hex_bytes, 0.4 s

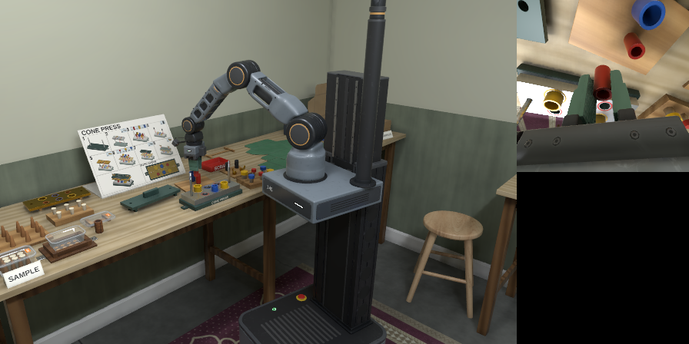R -272 629 1725, 0 100 0, 31 0 95, 21. Base. Camera 733, 0 35 94, 100 1 0

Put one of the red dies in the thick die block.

3F47767C88047FF834FFF800800800
